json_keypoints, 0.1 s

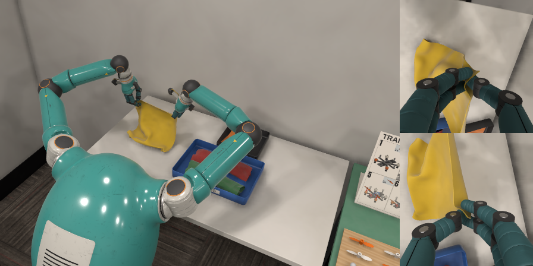R 572 20 155, 31 42 -86, 95 -14 28, 0, tips 0 -3 144, 12 1 147, -12 -1 146. L 566 219 156, 31 -10 -95, 95 3 31, 0, tips 0 7 146, 12 0 145, -12 -5 148. Base. Camera -632 -590 1163, 71 29 -64, 42 -91 5
{"right": {"points": [534.9, -29.9, 257.6, 562.5, 21.3, 152.2, 581.5, 18.6, 157.8], "thumb": [0.0, -3.3, 144.3], "index": [11.5, 0.6, 146.7], "middle": [-11.5, -1.0, 145.6]}, "left": {"points": [528.9, 231.6, 269.5, 575.4, 219.8, 159.0, 556.3, 219.1, 152.9], "thumb": [0.0, 6.9, 145.8], "index": [11.5, 0.3, 144.7], "middle": [-11.5, -4.6, 147.6]}, "base": [0.0, 0.0, 0.000]}

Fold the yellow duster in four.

{"right": {"points": [546.0, -30.6, 247.6, 573.8, 20.7, 142.2, 592.8, 17.9, 147.8], "thumb": [0.0, 20.3, 128.8], "index": [11.5, -20.2, 134.3], "middle": [-11.5, -19.1, 135.1]}, "left": {"points": [539.3, 231.7, 260.4, 586.1, 219.9, 150.1, 566.8, 219.2, 143.8], "thumb": [0.0, -20.6, 128.5], "index": [11.5, 16.1, 135.9], "middle": [-11.5, 18.6, 134.7]}, "base": [0.0, 0.1, 0.000]}
